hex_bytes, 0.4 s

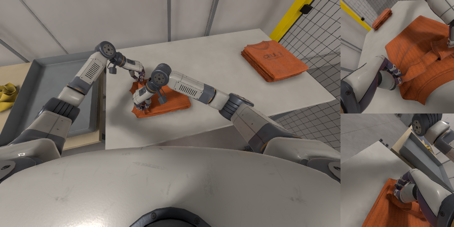R -135 523 299, -2 100 0, -97 -2 -24, 0, tips 16 44 121, 19 60 125, 4 57 126, -12 52 122, -28 55 109. L -183 522 495, 3 100 1, -97 3 -24, 0, tips 15 -37 124, 22 -51 126, 2 -51 126, -13 -47 122, -28 -50 110. Base. Head 0 63. Camera 1393, 0 89 45, 100 0 0

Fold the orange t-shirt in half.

7F87E27F28008008006C47D454789B8099FA8407FC96D8277FD9417FD7F99498017FA7E68018008008006E67CFADC89D80C5B885D7FC6328257FC6657F980767D7F5800800800800800
